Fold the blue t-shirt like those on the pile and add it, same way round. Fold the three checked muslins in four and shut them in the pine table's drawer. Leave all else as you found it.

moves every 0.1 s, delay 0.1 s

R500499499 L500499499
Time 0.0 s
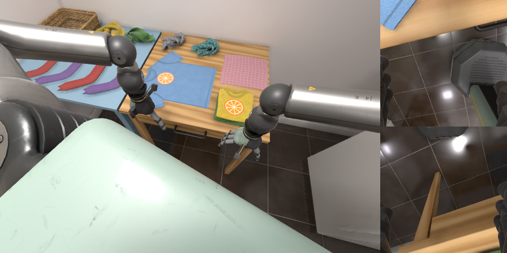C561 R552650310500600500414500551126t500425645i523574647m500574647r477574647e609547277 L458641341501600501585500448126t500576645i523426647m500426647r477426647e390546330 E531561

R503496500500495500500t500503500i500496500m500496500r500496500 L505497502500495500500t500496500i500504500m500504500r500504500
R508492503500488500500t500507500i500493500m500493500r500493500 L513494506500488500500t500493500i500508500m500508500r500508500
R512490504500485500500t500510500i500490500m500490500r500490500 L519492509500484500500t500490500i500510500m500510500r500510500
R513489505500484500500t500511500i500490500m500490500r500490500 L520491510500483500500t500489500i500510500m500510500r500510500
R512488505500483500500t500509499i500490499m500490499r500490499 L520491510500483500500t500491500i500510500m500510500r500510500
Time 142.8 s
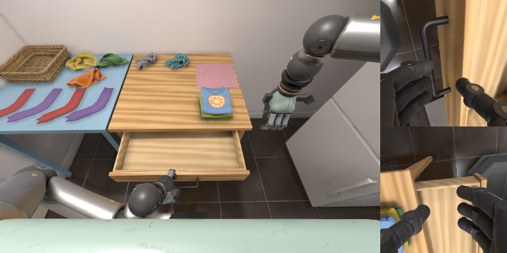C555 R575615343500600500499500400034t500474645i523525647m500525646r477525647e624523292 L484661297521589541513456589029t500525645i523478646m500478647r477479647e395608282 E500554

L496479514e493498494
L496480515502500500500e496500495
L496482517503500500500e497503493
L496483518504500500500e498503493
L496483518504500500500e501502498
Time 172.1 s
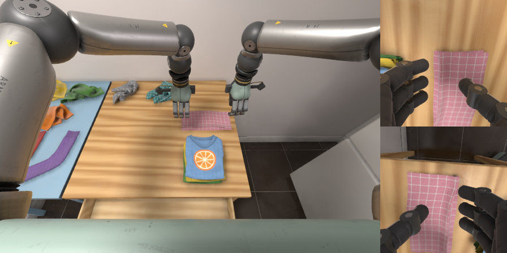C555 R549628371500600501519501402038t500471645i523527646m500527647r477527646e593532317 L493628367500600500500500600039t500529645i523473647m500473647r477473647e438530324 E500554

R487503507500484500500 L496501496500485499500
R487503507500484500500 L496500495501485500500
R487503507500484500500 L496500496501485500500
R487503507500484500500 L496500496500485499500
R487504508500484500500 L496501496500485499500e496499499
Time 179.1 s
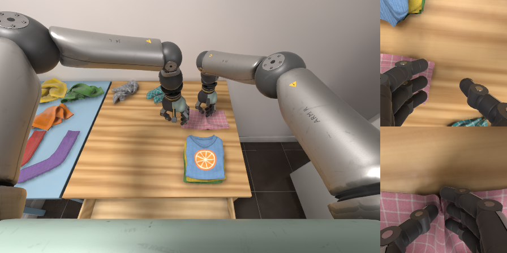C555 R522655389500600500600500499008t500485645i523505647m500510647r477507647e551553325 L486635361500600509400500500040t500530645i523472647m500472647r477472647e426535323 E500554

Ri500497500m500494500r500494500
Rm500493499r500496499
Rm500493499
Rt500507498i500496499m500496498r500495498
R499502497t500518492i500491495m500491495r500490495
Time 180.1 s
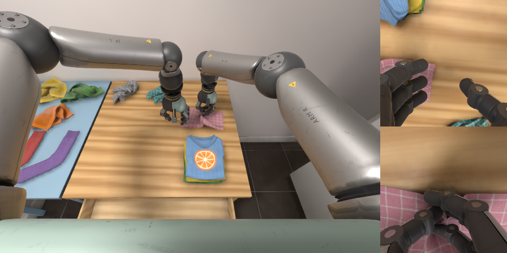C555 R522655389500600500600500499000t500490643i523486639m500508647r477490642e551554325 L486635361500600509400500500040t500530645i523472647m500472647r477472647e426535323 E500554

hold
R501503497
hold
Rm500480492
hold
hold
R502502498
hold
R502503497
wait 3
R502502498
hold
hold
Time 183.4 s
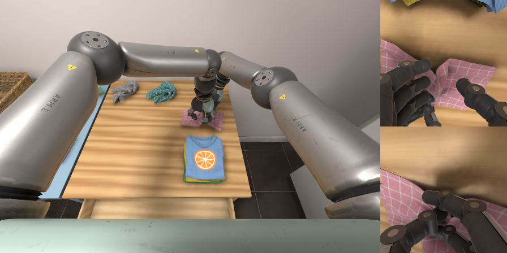C555 R522654390469594483595531499000t500496640i523485639m500511649r477486639e551562324 L516642368500599512400500500032t500525645i523476646m500476647r477475646e456544325 E500554

L503501500
hold
hold
L499503499e504500499
L499508499
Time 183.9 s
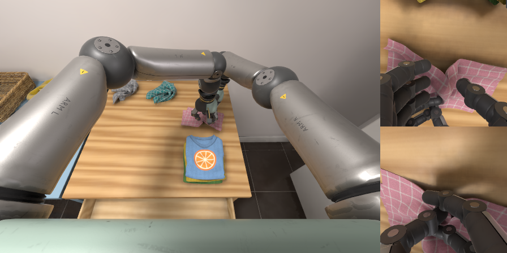C555 R522654390469594483595531499000t500496640i523485639m500511649r477486639e552562324 L519644369500599512400500500032t500525645i523476646m500476647r477475646e460545324 E500554

L499510499
L498510500499500500500
L498509500
L499509499
L499509499
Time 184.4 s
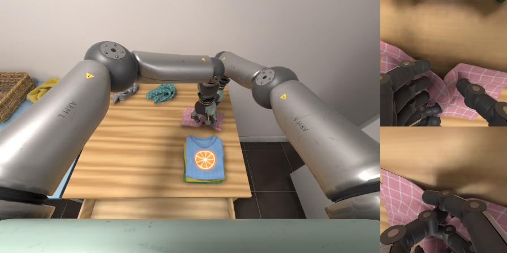C555 R522654390469594483595531500000t500496640i523485639m500511649r477486639e552562324 L518648369500599511400500500032t500525645i523476646m500476647r477475646e461548324 E500554

L499509500
hold
L499501499
L499499499500500500500
hold
hold
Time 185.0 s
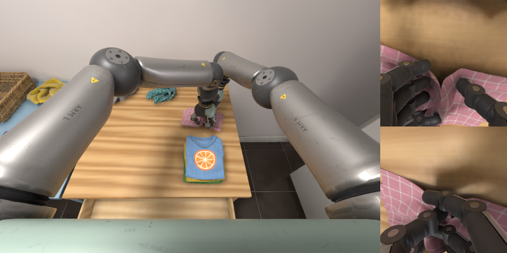C555 R522654390469594483595531500000t500496640i523485639m500511649r477486639e552562324 L518653369500599511400500500032t500525645i523476646m500476647r477475646e462551324 E500554

L499501499
L499502499
L500502499
L500502499
L499502499
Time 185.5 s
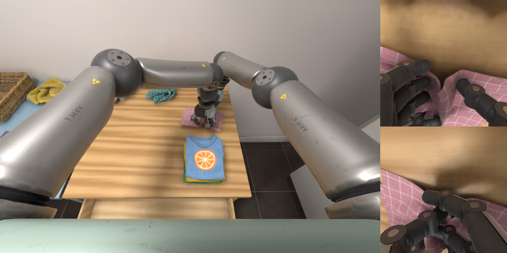C555 R522654390469594483595531500000t500496640i523485639m500511649r477486639e552562324 L518654369500599511400500500032t500525645i523476646m500476647r477475646e462551323 E500554

L499502499
L499502500
L499502499
L499503499
L499503499
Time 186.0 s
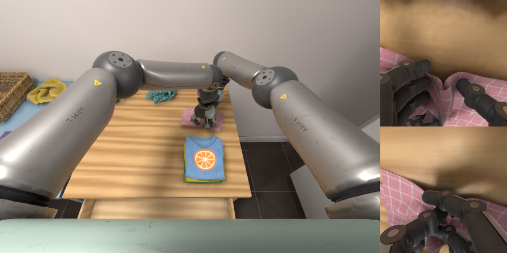C555 R522654390469594483595531500000t500496640i523485639m500511649r477486639e552562324 L518655370500599511400500500032t500525645i523476646m500476647r477475646e462552323 E500554

Li500500501
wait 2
Lt500497500i500501501m500504500r500503500
Lt500496500i500503501m500505500r500504500
L499503499t500496500i500504501m500505500
Lt500496500m500505500r500504500
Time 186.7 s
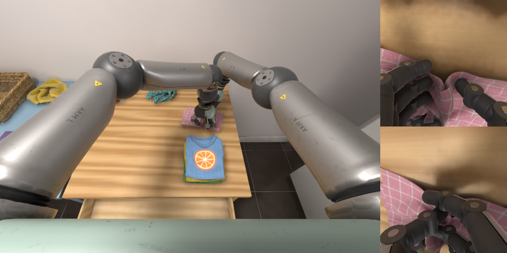C555 R522654390469594483595531500000t500496640i523485639m500511649r477486639e552562324 L518655370501599510400501500027t500524645i523477646m500479647r477477646e462553324 E500554

Lt500496500i500504500m500505500r500504500
L497502499t500496500i500504500m500505500r500504500
Lt500496500m500505500r500504500
L497503499t500496500i500504500m500505500r500504500
Lt500496501i500504501m500505500r500504501
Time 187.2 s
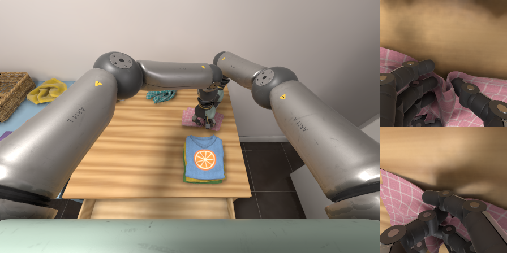C555 R522654390469594483595531500000t500496640i523485639m500511649r477486639e552562324 L518655370501599510400501500015t500518645i523481646m500486647r477483646e462553324 E500554

Lt500496501m500506500r500504501
Lt500495500i500504501m500506500r500505500
Lt500494499i500505500m500506499r500506499
L497503498t500494500m500506500r500506500
Lt500494500i500506500m500507500r500505500
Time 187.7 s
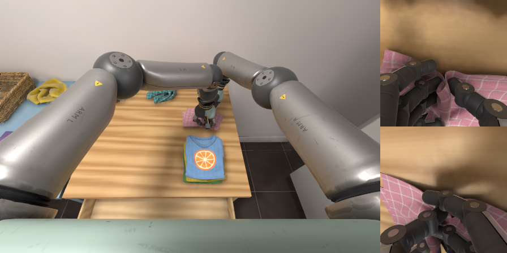C555 R522654390469594483595531500000t500496640i523485639m500511649r477486639e552562324 L519655370501599510400501500004t500513645i523483647m500491647r477489647e462553324 E500554

L497502498t500494499m500507499r500505500
Lt500498499i500505500m500502499r500506500
L498503499i500505500m500502498r500506500
Li500505500
Li500505500r500504499
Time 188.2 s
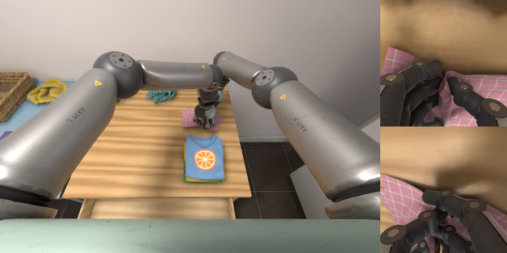C555 R522654390469594483595531500000t500496640i523485639m500511649r477486639e552562324 L518655370501599511400501500003t500512646i523490647m500492648r477497648e462552324 E500554

Li500505500
Li500505500
Li500505500
L498503498i500505500
Lt500493497i500502499m500504498r500504498
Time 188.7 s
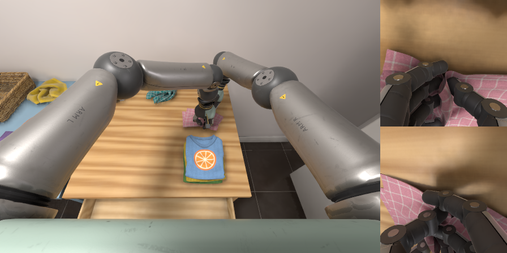C555 R522654390469594483595531500000t500496640i523485639m500511649r477486639e552562324 L518655370500599511400500500003t500512646i523496646m500491647r477498647e463553324 E500554

Lt500482491i500506496m500510495r500510495
Lt500473484i500511494m500516493r500515492
Lt500471482i500512494m500518492r500516492
Li500508496r500514492
hold
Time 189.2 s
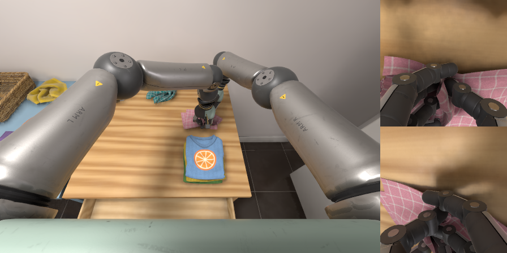C555 R522654390469594483595531500000t500496640i523485639m500511649r477486639e552562324 L518655370500599511400500500000t500508644i523508641m500490647r477503645e463553324 E500554

L499503498i500501500
hold
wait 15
R500491498500504499500 L499492497500503500500
R500481497501508498500e510486503 L499481497501506501500
R500474496502510498500m500476489 L499475497502507501500m500521491
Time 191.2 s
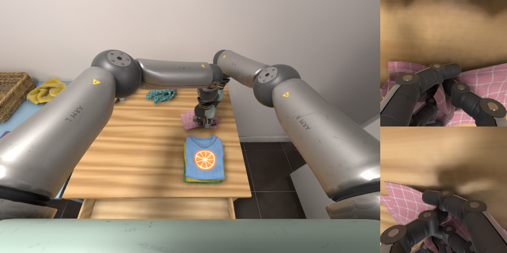C555 R522652389469594484595530496000t500497640i523485639m500512649r477486639e552561324 L518653369501599511400500504000t500506644i523510640m500489648r477505644e462552323 E500554

R500473495501509497500 L500474495501507500500r500510495
R501473495500510497500 L499473495501507500500
R500474494500511497500 L497475495501508500500
R501475493500512497500 L495476495501511499500
R502475492499512497500 L494476494501513499500
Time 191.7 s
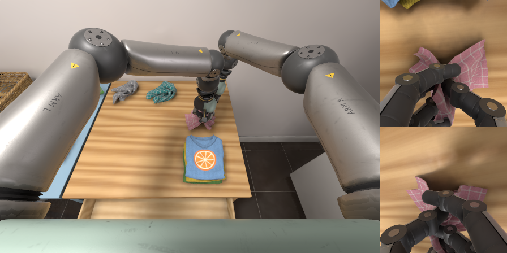C555 R522639388471595490594526480000t500497640i523485639m500512649r477487640e565550325 L518641368501599513401499517000t500506643i523510640m500488648r477506644e457542324 E500554

R502475491498512497500 L492476493500512500500
R501474491498513497500e511483498 L491476493500512500500
R502475491498513496500e508481497 L492476493500513500500e486480497
R502476492498513496500e506480497 L492477493501513500500
R501477491498513497500e504482497 L492478493500513500500
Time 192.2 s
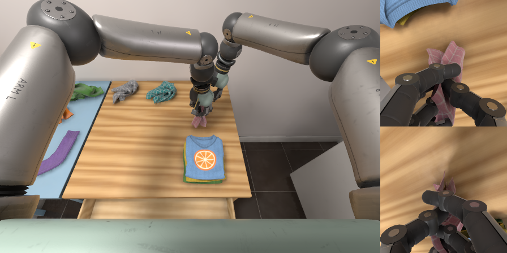C555 R523625384476597494588519456000t500497640i523485639m500512649r477487640e575541324 L514627365506599514409500543000t500506643i523510640m500488648r477506644e448531323 E500554

R501480490498513497500e506484496 L492481493500513500500
R501483489498513498500e507487496 L491484493500512499500
R501485487498514498500e508489496 L491485493500512499500
R500486487498514498500e507489496 L491486493500513500500
R500486487498513498500e505492497 L491487492500513500500
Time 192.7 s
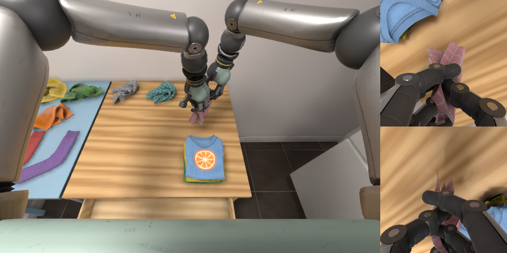C555 R523616378478598496575514436000t500497640i523485639m500512649r477488640e581532321 L510617362510599512423500563000t500505643i523510640m500488648r477506644e440523321 E500554

R500486486498513498500e505490496 L491487492501513499500
R500486486498513498500e504486495 L491486493501512499500
R500486486497513498500e503489496 L491486492500512500500
R500486487497513499500e503490496 L491486492500513500500
R500488487498514499500e503488495 L491488493500513500500
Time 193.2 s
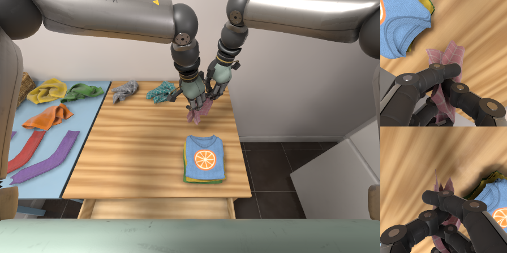C555 R522608371481598497559509420000t500497640i523485639m500512649r477488640e585525318 L506610359513599510441500580000t500505643i523510640m500488648r477506644e433517319 E500554

R500489486498514498500 L491489493500512499500
R499492485498514498500 L492492493500512499500
R498495485498513499500 L492495494500513500500
R498496485498513500500e505496497 L493496495500513500500
R499497485498514499500t500516490e504492496 L493496495500513500500
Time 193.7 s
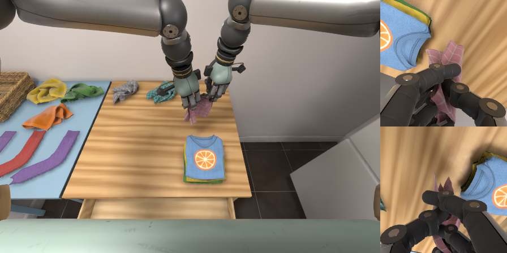C555 R521604363482598498538505408000t500497640i523485639m500512649r477488640e589521316 L502606355516599506463500593000t500505643i523510640m500488648r477506644e428513317 E500554

R499496484498514499500e504495497 L493496494500512500500
R498496484498513499500e506499497 L493496494500512500500
R498497484498513499500 L493496495500513500500
R498497485498513499500 L493497495500513500500
R498496485498514500500 L493497495500513500500
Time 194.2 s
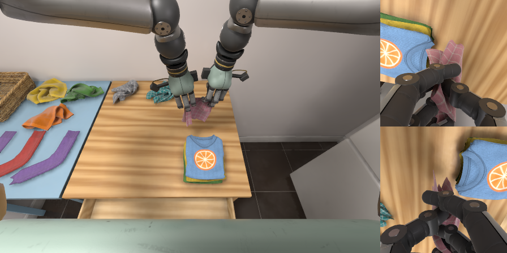C555 R519602355482598499514502401000t500497640i523485639m500512649r477488640e592519314 L499604353517599502487500599000t500505643i523510640m500488648r477506644e425511315 E500554

R498497485498513500500e503496497 L493496495500511500500
R499498490499508499500 L495497497500507500500
hold
Lt500476485
hold
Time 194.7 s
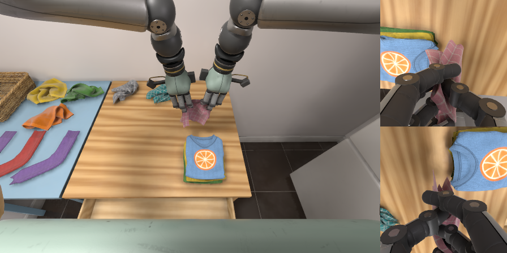C555 R518601351483598500500500400000t500497640i523485639m500512649r477489641e593518313 L497603351517599499501500600000t500505643i523510640m500487648r477506644e423510314 E500554

hold
hold
hold
hold
hold
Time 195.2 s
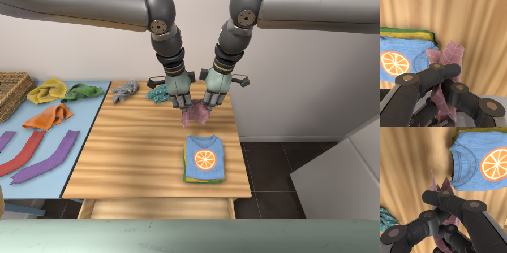C555 R518601351483598500500500400000t500497640i523485639m500512649r477489641e593518313 L497603351517599499501500600000t500505643i523510640m500487648r477506644e423510314 E500554

B498500500
B491499500
B480497500
B468496500
B458494499
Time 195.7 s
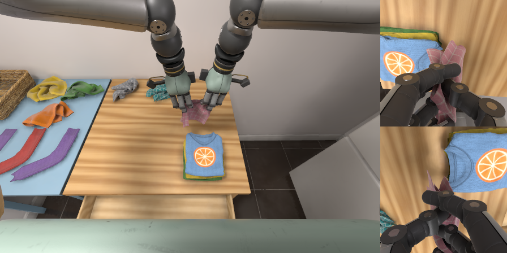C555 R518602350483599499500500400000t500497640i523485639m500512649r477489641e593518312 L497604350517599499501501600000t500505643i523510640m500487648r477506644e423509313 E500554

B449493499
L499499498 B443492500
B439492500
B437492499
B438492499
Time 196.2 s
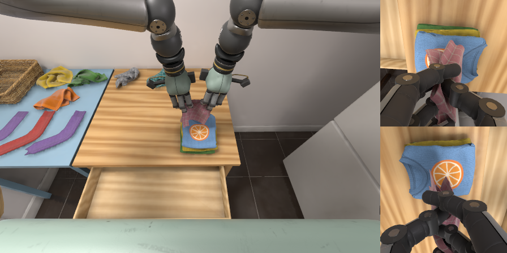C555 R518601351483598500500500400000t500497640i523485639m500512649r477489641e593518316 L497603351517599499501500600000t500505643i523510640m500487648r477506644e422509317 E500554

B441492499
B446492499
B452493499
B459495500
B470496500
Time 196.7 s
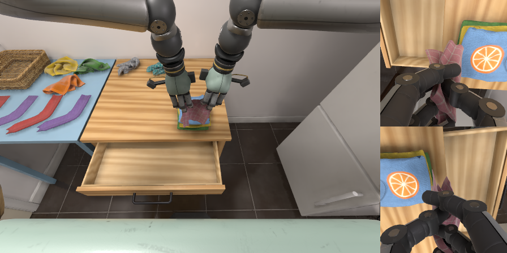C555 R518601352483598500500500400000t500497640i523485639m500512649r477489641e593518316 L497603352516599500501500600000t500505643i523510640m500487648r477506644e423510317 E500554

B481497500
hold
hold
hold
hold
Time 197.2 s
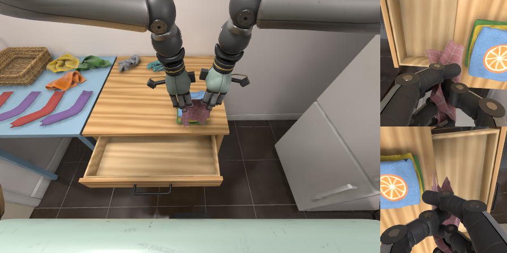C555 R518601352483598500500500400000t500497640i523485639m500512649r477489641e593518313 L497603352516599499501501600000t500505643i523510640m500487648r477506644e423510314 E500554

hold
hold
hold
hold
hold
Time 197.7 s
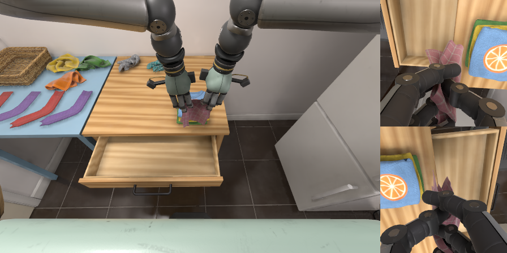C555 R518601351483598500500500400000t500497640i523485639m500512649r477489641e593518313 L497603351517599500501500600000t500505643i523510640m500487648r477506644e423510314 E500554

hold
R500499498500500500500 L500499498500500500500
hold
R500502497501500500500 L499502498501499500500
R500512496503501500500 L499511497504499500500
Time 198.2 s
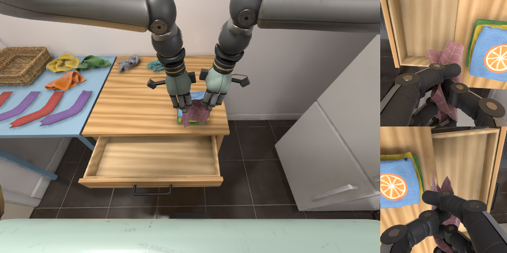C555 R518601351482598500501500400000t500497640i523485639m500512649r477489641e593518313 L497603351516599499501500600000t500505643i523510640m500487648r477506644e423510314 E500554

R500519494505502500500 L499519494506498499500
R501522492506502500500 L499521493507498499500
R501522492507501500500 L499521493507498500500
R501522492507501500500 L499521493506498500500
R501522492506502500500 L499521492506498500500
